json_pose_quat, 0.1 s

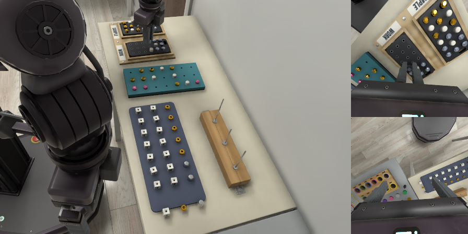R 406 -325 259, 0 0 -100, 0 100 0, 110. L 412 291 59, 0 -1 -100, 40 92 -1, 11. Base. Camera 496 -490 693, 4 60 -80, 99 8 12
{"right": {"position": [0.406, -0.325, 0.259], "rotation": [0.000, 0.000, -1.000, 0.000], "gripper": 0.110}, "left": {"position": [0.412, 0.291, 0.059], "rotation": [0.001, -0.205, -0.979, 0.003], "gripper": 0.011}, "base": [0.000, 0.000, 0.000]}

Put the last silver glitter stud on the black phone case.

{"right": {"position": [0.405, -0.325, 0.258], "rotation": [0.001, 0.000, -1.000, -0.001]}, "left": {"position": [0.415, 0.300, 0.058], "rotation": [0.000, -0.205, -0.979, 0.002], "gripper": 0.000}}
